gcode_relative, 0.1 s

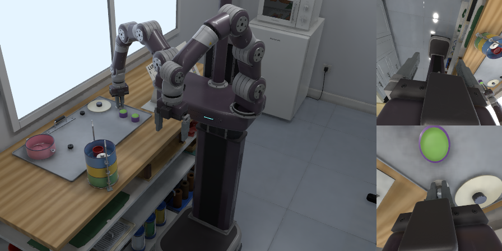R -77 -591 25, 0 -1 -100, 83 -55 0, 14. L 409 57 387, 0 0 -100, 0 -100 0, 94. Base. Camera 1352 652 1174, -72 -41 -56, -51 86 4

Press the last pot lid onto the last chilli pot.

T1 G91 G1 X0.9 Y0.2 Z8.9 A0.0 B0.0 C0.0 S0.2
